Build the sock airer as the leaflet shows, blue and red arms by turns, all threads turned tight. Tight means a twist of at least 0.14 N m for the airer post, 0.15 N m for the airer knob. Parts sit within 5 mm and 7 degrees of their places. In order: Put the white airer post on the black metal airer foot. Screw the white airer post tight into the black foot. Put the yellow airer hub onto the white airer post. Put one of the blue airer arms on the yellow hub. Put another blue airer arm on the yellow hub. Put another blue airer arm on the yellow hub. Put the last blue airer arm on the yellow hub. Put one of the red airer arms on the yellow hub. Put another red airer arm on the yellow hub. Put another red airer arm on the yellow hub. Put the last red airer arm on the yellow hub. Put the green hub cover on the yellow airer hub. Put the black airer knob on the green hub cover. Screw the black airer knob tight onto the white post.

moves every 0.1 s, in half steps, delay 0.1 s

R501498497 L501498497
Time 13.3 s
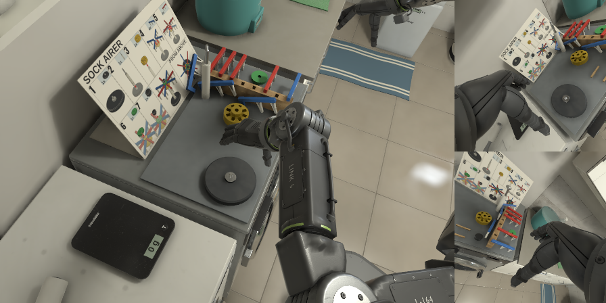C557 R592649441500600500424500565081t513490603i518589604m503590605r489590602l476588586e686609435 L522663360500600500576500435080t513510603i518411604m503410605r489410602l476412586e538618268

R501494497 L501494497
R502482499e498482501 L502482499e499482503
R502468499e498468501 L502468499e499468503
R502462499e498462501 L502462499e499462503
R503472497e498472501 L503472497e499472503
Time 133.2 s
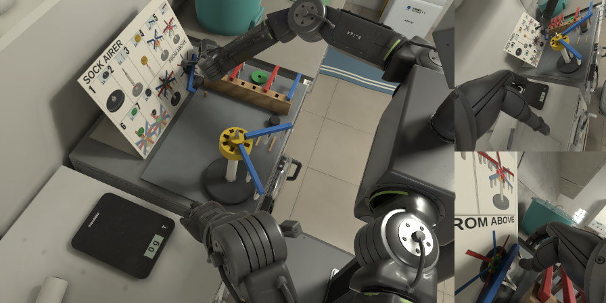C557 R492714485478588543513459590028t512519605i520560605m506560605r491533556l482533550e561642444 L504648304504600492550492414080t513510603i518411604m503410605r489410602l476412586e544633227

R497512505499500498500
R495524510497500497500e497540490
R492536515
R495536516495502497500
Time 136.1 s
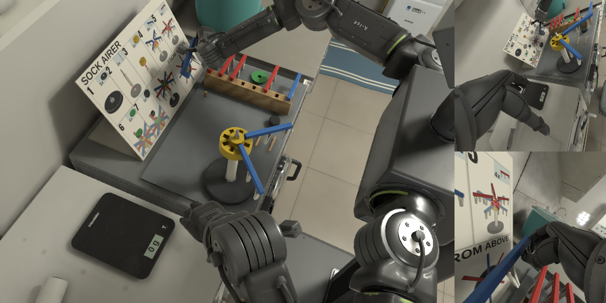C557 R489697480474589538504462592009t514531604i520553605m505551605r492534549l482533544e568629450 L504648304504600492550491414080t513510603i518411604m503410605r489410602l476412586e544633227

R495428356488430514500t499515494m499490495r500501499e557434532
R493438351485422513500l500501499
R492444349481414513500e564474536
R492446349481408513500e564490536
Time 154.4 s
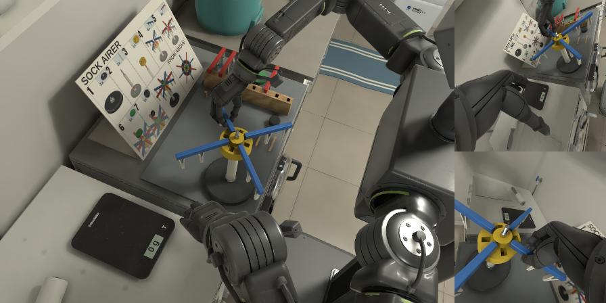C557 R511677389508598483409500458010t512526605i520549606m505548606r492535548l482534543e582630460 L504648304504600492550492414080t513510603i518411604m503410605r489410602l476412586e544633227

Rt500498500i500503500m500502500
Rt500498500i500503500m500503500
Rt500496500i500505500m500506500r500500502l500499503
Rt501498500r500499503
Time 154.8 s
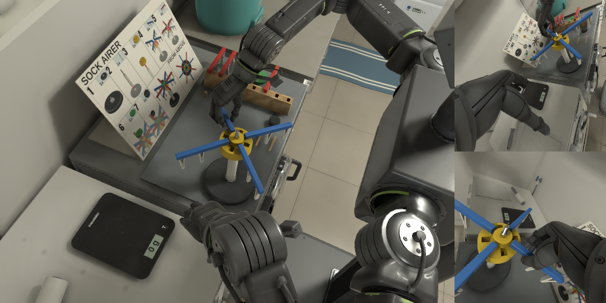C557 R511677389508598483409500458015t512524605i520552606m505551606r492535548l482534543e582630460 L504648304504600492550492414080t513510603i518411604m503410605r489410602l476412586e544633227

hold
Rr500499505l501500504
hold
hold
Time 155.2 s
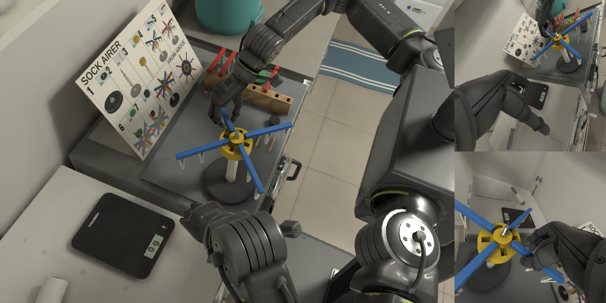C557 R511677389508598483409500458021t513523605i520555606m505556606r492533553l482533548e582630460 L504648304504600492550492414080t513510603i518411604m503410605r489410602l476412586e544633227

R501482504r500500502l500500501
R499456511l500500501e504474499
R496440539503508501500
R492440578505518503500
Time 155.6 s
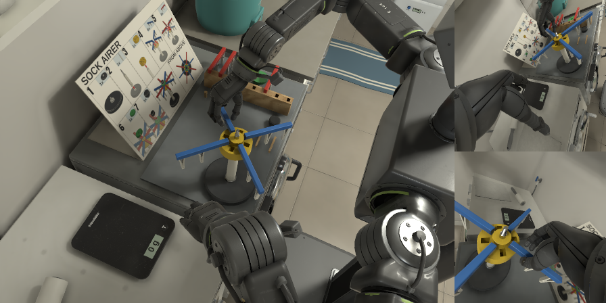C557 R510673390508598483409500458021t513523605i520556606m505556606r492533555l482533550e583627461 L504648304504600492550492414080t513510603i518411604m503410605r489410602l476412586e544633227

R492466616505532503500
R494502641507542502500
R495534651509550501500
R497556651509556501500e555518520
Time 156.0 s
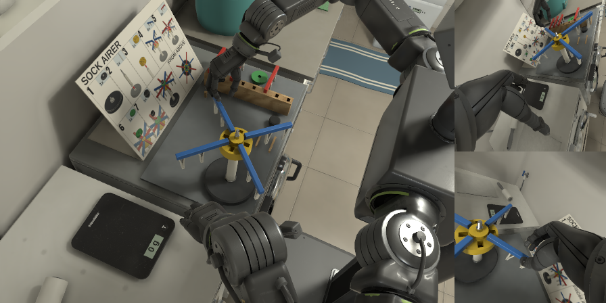C557 R508669408504599485403500475021t513523605i520556606m505556606r492533555l482533550e592627465 L504648304504600492550492414080t513510603i518411604m503410605r489410602l476412586e544633227

R496568649511560501500
R497576644511562501500
R499580644512560498500
R498582642510558499500
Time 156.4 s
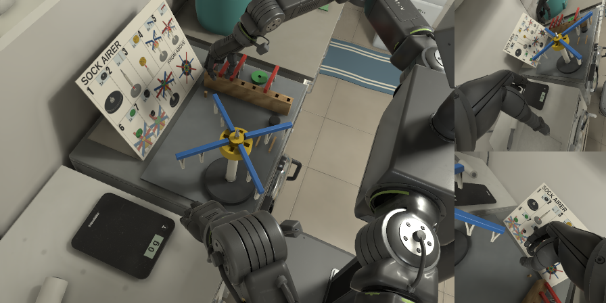C557 R506680433499599489400500507021t513523605i520556606m505556606r492533555l482533550e599631467 L504648304504600492550492414080t513510603i518411604m503410605r489410602l476412586e544633227

R498584642510550499500
R496586640508542499500e499528503
R497584638508530498500
R496582634
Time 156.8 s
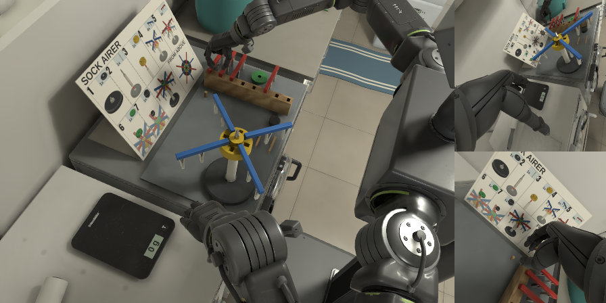C557 R504693456498600494406500534021t513523605i520556606m505556606r492533555l482533550e600635468 L504648304504600492550492414080t513510603i518411604m503410605r489410602l476412586e544633227

R497572619
R496560598503502501500
R499542568
R500524538
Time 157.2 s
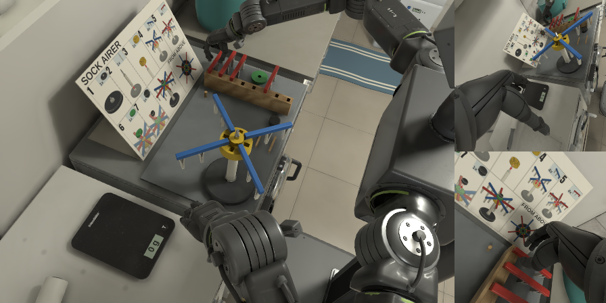C557 R503705475499600495408501539021t513523605i520556606m505556606r492533555l482533550e598640467 L504648304504600492550492414080t513510603i518411604m503410605r489410602l476412586e544633227

hold
hold
hold
hold
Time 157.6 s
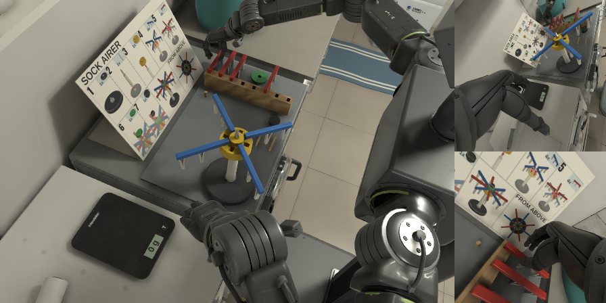C557 R503707478498600496408500539021t513523605i520556606m505556606r492533555l482533550e597641467 L504648304504600492550492414080t513510603i518411604m503410605r489410602l476412586e544633227

hold
hold
R501498497
hold
hold
R499500498
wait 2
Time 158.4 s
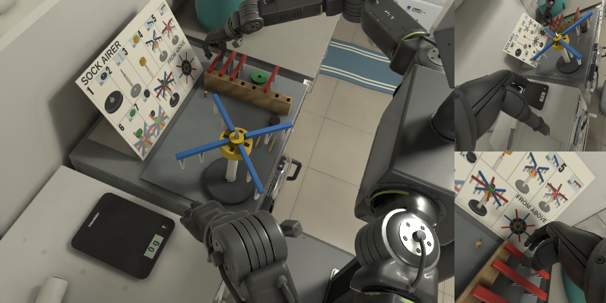C557 R502707478498600496408500539021t513523605i520556606m505556606r492533555l482533550e597641467 L504648304504600492550492414080t513510603i518411604m503410605r489410602l476412586e544633227

R502498499
R504504499
R501518497
R501532496
R501540496
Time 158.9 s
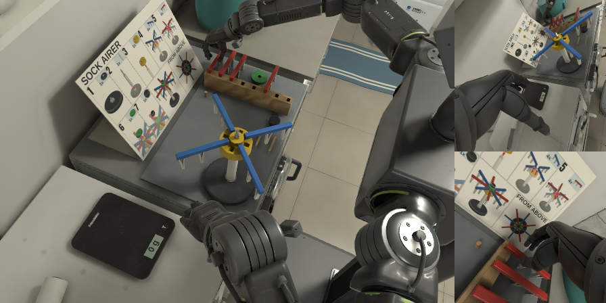C557 R502709477498600496408500539021t513523605i520556606m505556606r492533555l482533550e596642466 L504648304504600492550492414080t513510603i518411604m503410605r489410602l476412586e544633227

R501534497
R502520499501500502500
hold
hold
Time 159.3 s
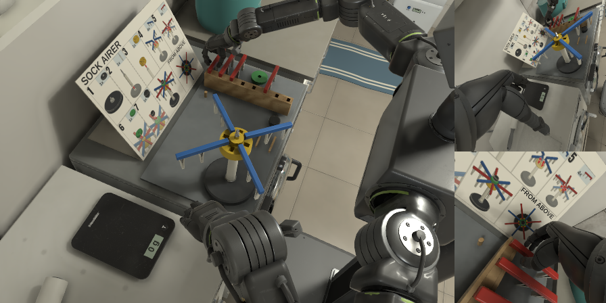C557 R502714477498600496408500539021t513523605i520556606m505556606r492533555l482533550e596644466 L504648304504600492550491414080t513510603i518411604m503410605r489410602l476412586e544633227

hold
R501500497t500503500i500496500m500496500
Rt500505500i500494500m500494500
Rt500505500i500493500m500494500
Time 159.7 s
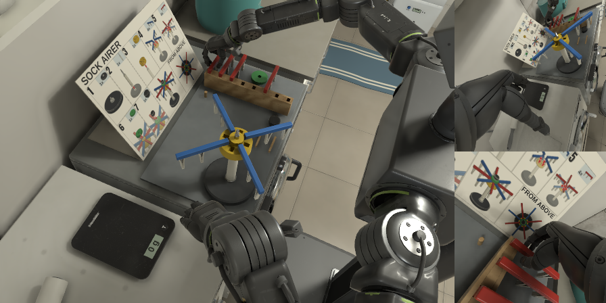C557 R502714477497600496408499539015t513525605i520552606m505553606r492533555l482533550e595644466 L504648304504600492550492414080t513510603i518411604m503410605r489410602l476412586e544633227

R502498499t500505500i500493500m500494500
Rt500505500i500496499m500494499
Rt500503499m500498499
Rt501508497i499494498m500496498r500501499l500500499
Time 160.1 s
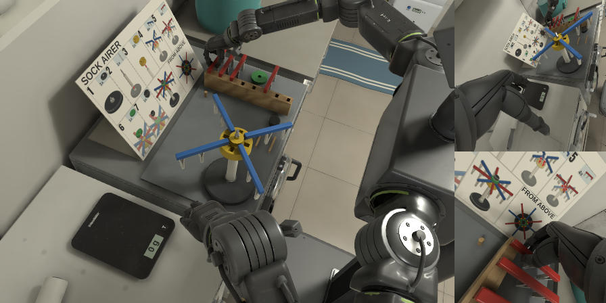C557 R502714477497600496408499539009t513527605i520549606m505549606r492533555l482533550e595644466 L504648304504600492550491414080t513510603i518411604m503410605r489410602l476412586e544633227

Rt501513495i498492497m499494496r500500497l500500498
R504496499t501514495i498491497
R504478499r500500498l501500498e501486502
R504456499r500500498l501500498e508476504
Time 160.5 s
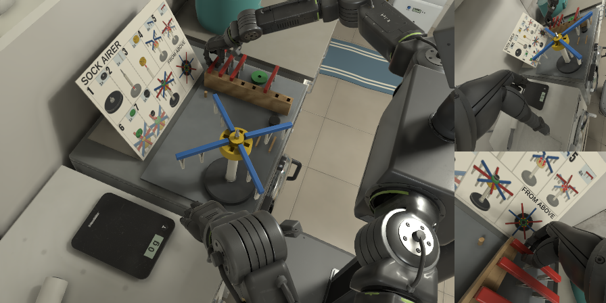C557 R502713477497600496408499539007t513528604i520549606m505548605r492534553l482533548e596644466 L504648304504600492550491414080t513510603i518411604m503410605r489410602l476412586e544633227

R505424496500496500500r500500498e511466507
R504400488499490498500r500500498l500500498e517458507
R503378463501476496500e517454507
R500370435502462493500r500500498l500500498e509448501
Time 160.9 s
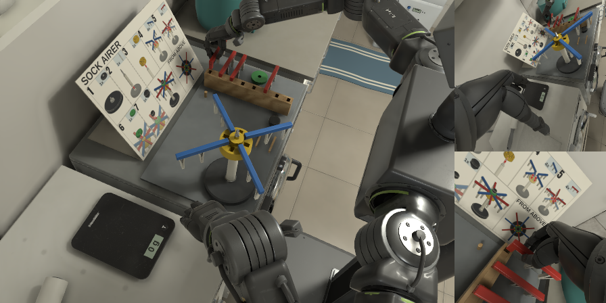C557 R502699475498600496406500534007t512528604i520548606m505548605r492533550l482533546e599637467 L504648304504600492550491414080t513510603i518411604m503410605r489410602l476412586e544633227

R496376404503448491500
R492386380504438488500
R489402365504430488500r500501499l500501499
R487412353506426487500
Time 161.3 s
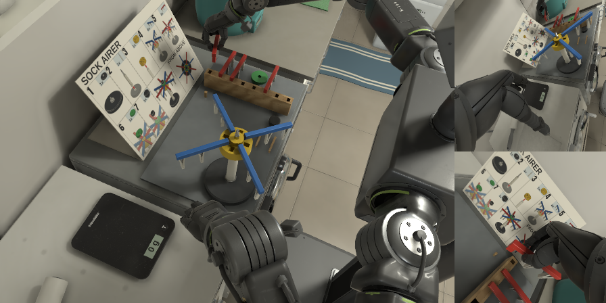C557 R502681458504600499400504504007t512528604i520548606m505549605r492534549l482533544e598630467 L504648304504600492550491414080t513510603i518411604m503410605r489410602l476412586e544633227

R487424346509422489500e443468479
R490432341509418489500r499501499l500501499e434466473
R493440338511418490500e428466467
R494446336511418490500e422468460
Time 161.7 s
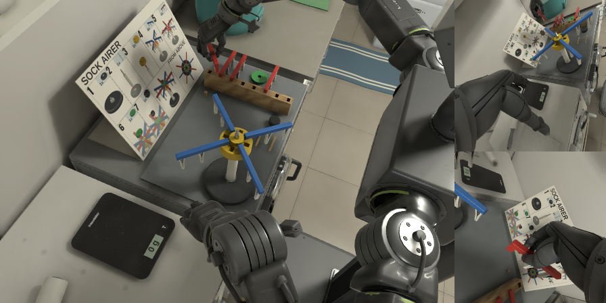C557 R500669434509599508408511461007t512528604i520548606m505549605r491535548l482535543e588625463 L504648304504600492550491414080t513510603i518411604m503410605r489410602l476412586e544633227

R498454334512420492500e417470453
R502458333511422494500e415474448
R506468332511428496500m500494498r500501499e418476443
R510474332510432499500e418480436
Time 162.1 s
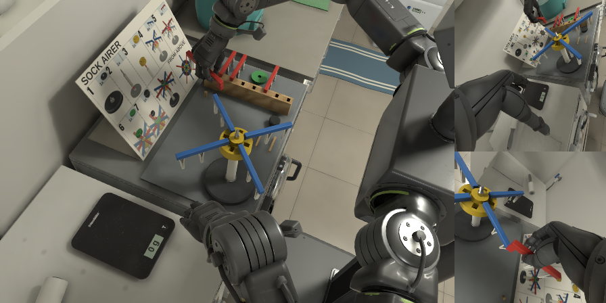C557 R501662407507598519434519428007t512528604i520548606m505549605r491535547l482535543e576620455 L504648304504600492550491414080t513510603i518411604m503410605r489410602l476412586e544633227

R512492338508442499500e422488435
R515512354506452500500e432498440
R512536395504466501500e447510454
R508548441503480501500
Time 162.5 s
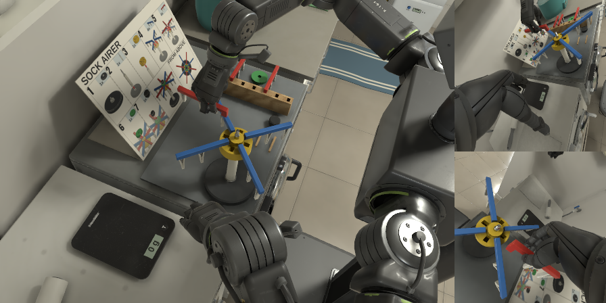C557 R502663383500597525457523412007t512528604i520548606m505549606r491536547l482535543e564618445 L504648304504600492550492414080t513510603i518411604m503410605r489410602l476412586e544633227

R505540475
hold
hold
hold
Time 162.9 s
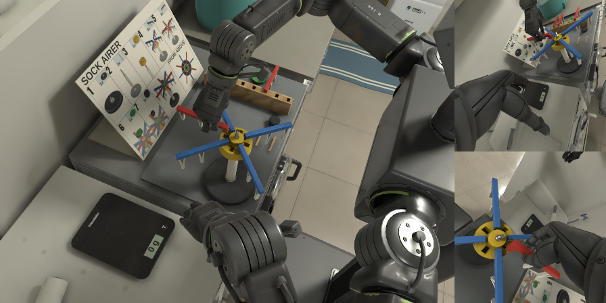C557 R503668380499597526461523411007t512528604i520548606m505549606r491536547l482535543e562620443 L504648304504600492550491414080t513510603i518411604m503410605r489410602l476412586e544633227

hold
hold
hold
R504498505
Rt503513496
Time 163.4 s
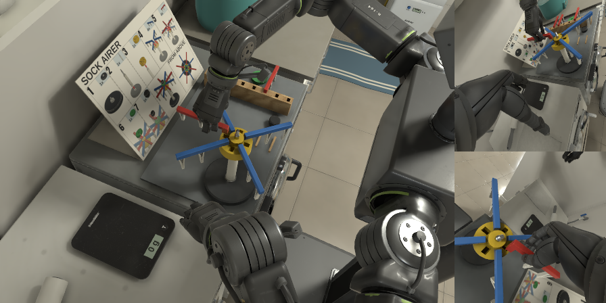C557 R503668380499597525461523411007t512528604i520548606m505549606r491536547l482535543e562621444 L504648304504600492550492414080t513510603i518411604m503410605r489410602l476412586e544633227

hold
hold
hold
R505506503497502503500
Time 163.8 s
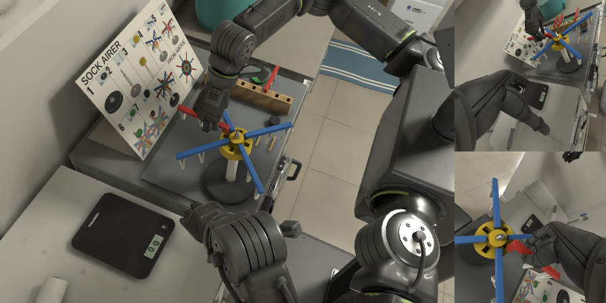C557 R503668381499597525461523411007t513528604i520548606m505549606r491536547l482535543e563621444 L504648304504600492550492414080t513510603i518411604m503410605r489410602l476412586e544633227

R509514503493506504500
R509516503
R507516502
R504512501
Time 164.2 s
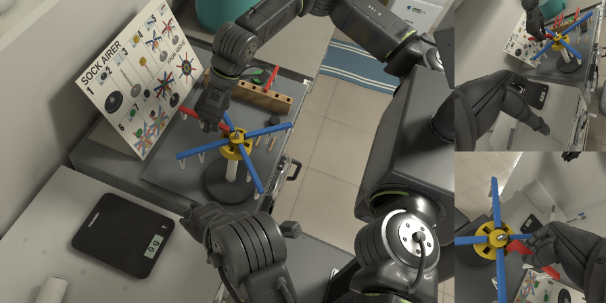C557 R503670381498597523458520411007t513528604i520548606m505549606r491536547l482535543e564622446 L504648304504600492550492414080t513510603i518411604m503410605r489410602l476412586e544633227

hold
R504504499
R503502497
R503502495
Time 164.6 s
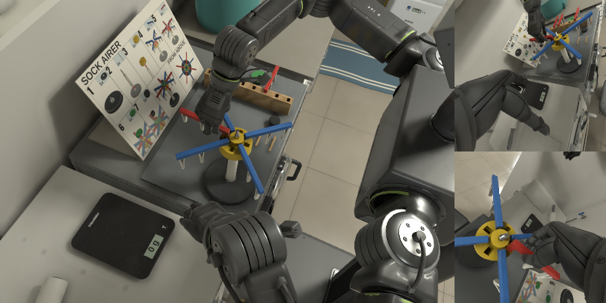C557 R503672380498597522458520411007t513528604i520548606m505549606r491536547l482535543e564623446 L504648304504600492550492414080t513510603i518411604m503410605r489410602l476412586e544633227

R503502495498500501500
R502504499492500501500
R502506506485502501500
R504510513475502502500
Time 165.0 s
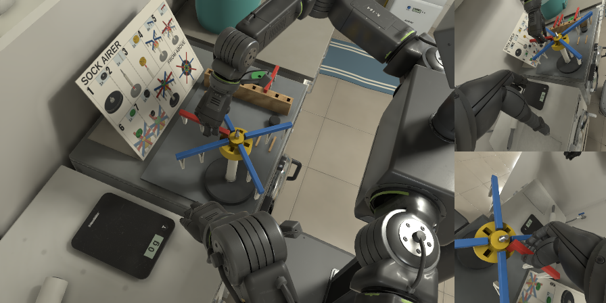C557 R503672380498598520458518411007t512528604i520548606m505549606r491536547l482535543e564624446 L504648304504600492550492414080t513510603i518411604m503410605r489410602l476412586e544633227

R504514518469502502500
R505516515466500500500
R504518513471498501500
R502518508479498501500
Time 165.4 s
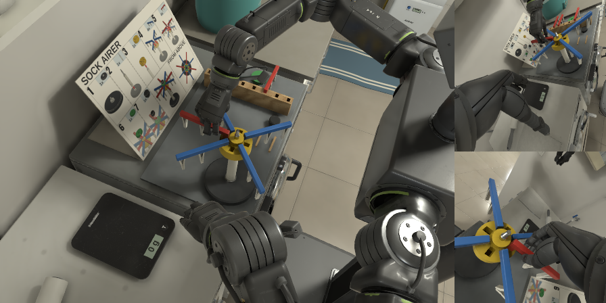C557 R503675381498600504457503410007t513528604i520548606m505548606r491536547l482535543e568632451 L504648304504600492550492414080t513510603i518411604m503410605r489410602l476412586e544633227

R503516503
R503510501496498499500
hold
hold
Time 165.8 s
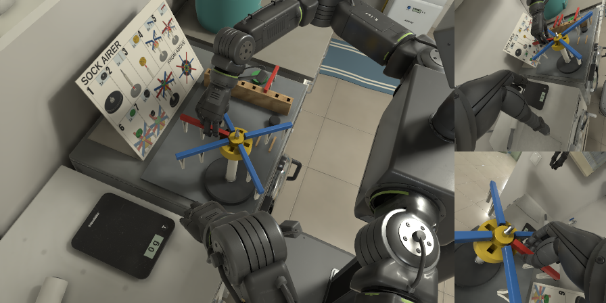C557 R503677382498600497458497409007t513528604i520548606m505548606r491536547l482535543e569635452 L504648304504600492550492414080t513510603i518411604m503410605r489410602l476412586e544633227

hold
Rt502510497i498494498m500496498
Rt501503499i499498499m500498499
Rt500499500i500501500m500501500
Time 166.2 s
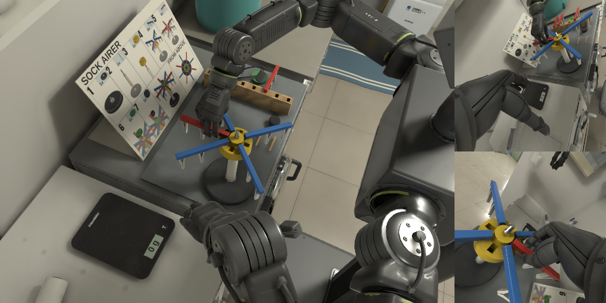C557 R503677382498600497459497409008t513528604i520548606m505549606r491536547l482535543e569635452 L504648304504600492550492414080t513510603i518411604m503410605r489410602l476412586e544633227

Rt500499500m500501500
Rt500499500i500502500m500502500
Rt500498500i500502500m500503500
Rt500495500i500507500m500506500r500499501l500500501
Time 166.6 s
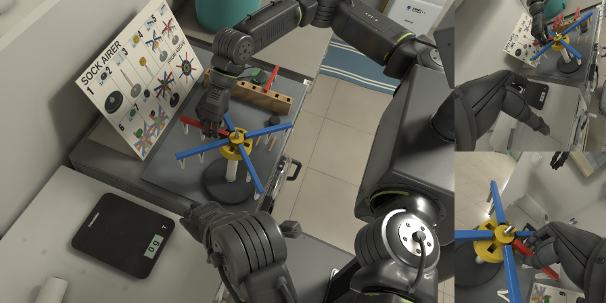C557 R503677382498600497459497409013t512526605i520551606m505551606r491536547l482535543e569635452 L504648304504600492550492414080t513510603i518411604m503410605r489410602l476412586e544633227

Rr500498503l501498502
Rt500498500r500499505l500498504
Rl500499503
Ri500500499m500500499r500500502
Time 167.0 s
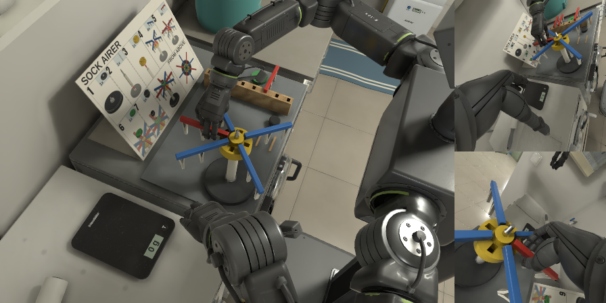C557 R503677382498600497459497409022t512522605i520557606m505556606r492534551l482533546e569635452 L504648304504600492550492414080t513510603i518411604m503410605r489410602l476412586e544633227

Rr500500502l500500501
R504492501l500500501
R505468503501502502500r500500502l500500501e503478501
R509440510501506502500r500500502l501500501e511464507
R527430544501518502500l501500501e543454528
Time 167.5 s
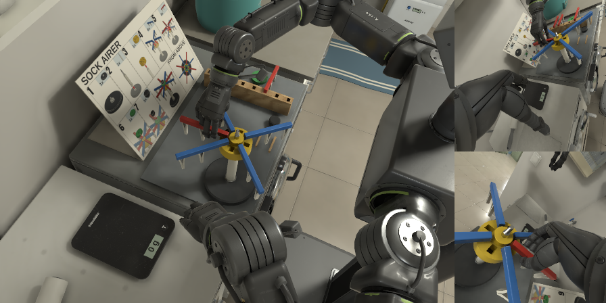C557 R504673382498600498458497409021t512522605i520556605m505556605r492534554l482533548e570632452 L504648304504600492550492414080t513510603i518411604m503410605r489410602l476412586e544633227

R546440582503534503500r500500502l500500501
R558476620503550503500r500500501l500500502
R561510640504564505500
R555542648506574504500
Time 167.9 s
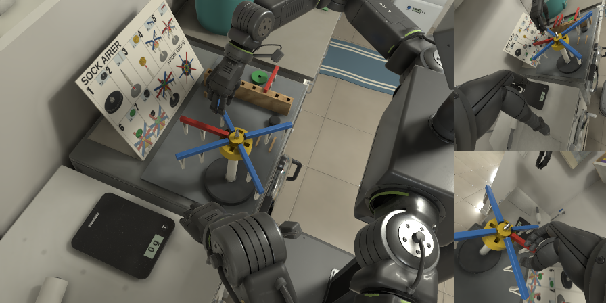C557 R511667398495600500438497422021t512522605i520556605m505556605r492534555l482533550e585628462 L504648304504600492550492414080t513510603i518411604m503410605r489410602l476412586e544633227

R547560649507580502500
R537570646509584501500
R531576646509588501500e591520521
R527580645509590501500
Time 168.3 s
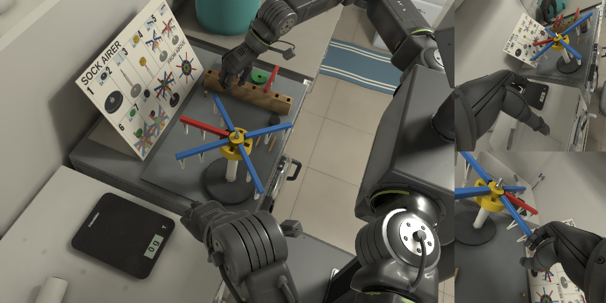C557 R516678423496600506409498458021t512522605i520556605m505556605r492534555l482533550e603631468 L504648304504600492550492414080t513510603i518411604m503410605r489410602l476412586e544633227

R522582644511590501500
R518584644511586501500
R515588642510580499500
R513590637510572499500
